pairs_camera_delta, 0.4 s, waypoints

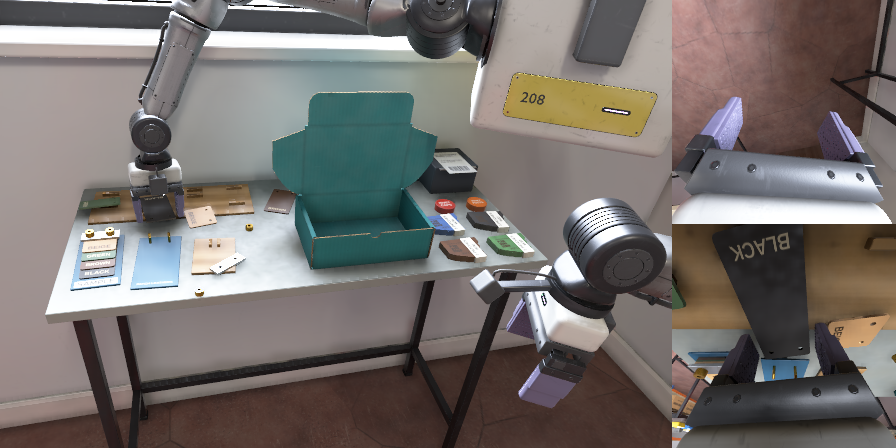R -369 -27 1026, -6 88 46, 90 -15 41, 70. L 233 159 585, -24 80 55, 16 -53 84, 94. Base. Camera 1395, 8 -83 -54

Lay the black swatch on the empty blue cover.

R: position x=+0 y=+0 z=+0 grip=-25 | base forward=+0 left=+0 turn_left=+0.0
